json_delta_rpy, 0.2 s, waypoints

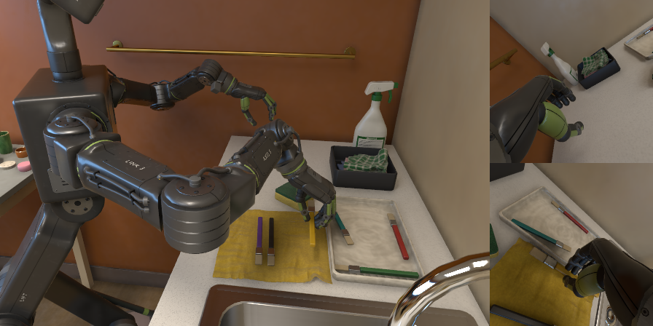R 512 -293 986, -4 2 -100, 92 -39 -5, 8, tips 15 37 123, 20 60 125, 4 60 125, -12 59 122, -28 58 109. L 544 139 1067, 33 -10 -94, -89 29 -35, 41, tips 15 -19 124, 21 -75 125, 4 -75 125, -13 -76 122, -28 -77 109. Base. Camera 156 -904 1483, 27 85 -46, 95 -30 0

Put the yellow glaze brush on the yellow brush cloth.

{"right": {"position": {"x": -48.5, "y": 17.7, "z": -5.0}, "rotation": {"roll": 0.4, "pitch": 0.8, "yaw": -2.5}, "grip": 0.00, "thumb": {"thumb_x": 0.2, "thumb_y": 7.9, "thumb_z": -2.1}, "index": {"index_x": -0.2, "index_y": -5.5, "index_z": -1.8}, "middle": {"middle_x": 0.1, "middle_y": -2.3, "middle_z": -0.8}, "ring": {"ring_x": 0.2, "ring_y": 0.0, "ring_z": -0.2}, "little": {"little_x": -0.1, "little_y": 0.5, "little_z": 0.0}}, "left": {"position": {"x": 0.4, "y": 0.7, "z": -0.3}, "rotation": {"roll": -0.2, "pitch": 0.1, "yaw": 0.0}, "grip": 0.43, "thumb": {"thumb_x": 0.1, "thumb_y": 0.2, "thumb_z": 0.0}, "index": {"index_x": 0.0, "index_y": -0.1, "index_z": 0.0}, "middle": {"middle_x": 0.0, "middle_y": -0.1, "middle_z": 0.0}, "ring": {"ring_x": 0.0, "ring_y": -0.1, "ring_z": 0.0}, "little": {"little_x": 0.0, "little_y": 0.2, "little_z": -0.1}}, "base": {"forward": -0.2, "left": 0.0, "turn_left": 0.0}}
